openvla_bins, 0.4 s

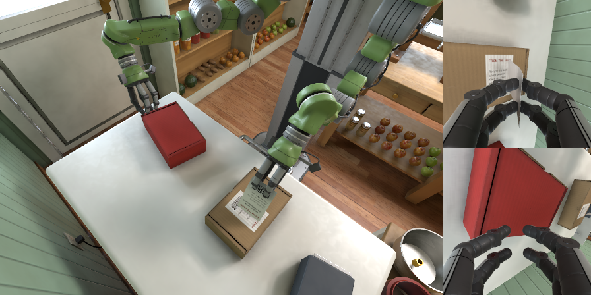R -263 -141 834, 32 89 32, 71 0 -70, 16, tips 19 -16 147, 18 16 147, -18 16 146, -18 -16 147. L 108 109 617, -45 84 29, -45 7 -89, 0, tips 18 8 145, 18 -4 144, -18 -4 144, -18 8 145. Base. Camera 1623, 5 -59 -81

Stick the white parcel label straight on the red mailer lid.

128 128 128 128 128 128 33 128 128 128 128 128 128 128 128 128 128 128 128 78 86 156 127 136 138 1 128 128 128 128 128 128 128 128 128 128 128 128 128 128 128
